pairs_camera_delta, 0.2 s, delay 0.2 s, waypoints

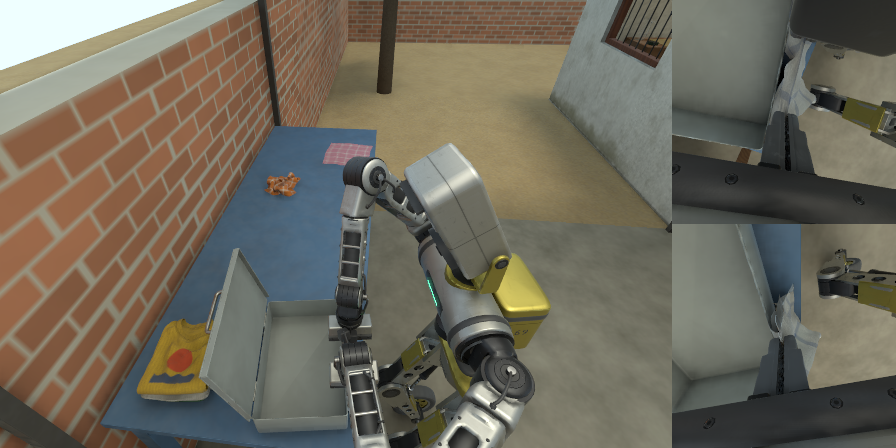R 38 352 942, 2 86 51, 100 -4 2, 3. L 41 410 873, 1 64 77, 100 -3 2, 2. Base. Camera 1013, -1 -76 -65

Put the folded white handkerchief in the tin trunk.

R: position x=-46 y=+18 z=+13 rotation rx=-0.1 ry=-3.3 rz=-2.9 grip=-3 | L: position x=-45 y=+19 z=+13 rotation rx=-0.3 ry=+1.1 rz=-0.6 grip=-2 | base forward=+0 left=+0 turn_left=+0.0
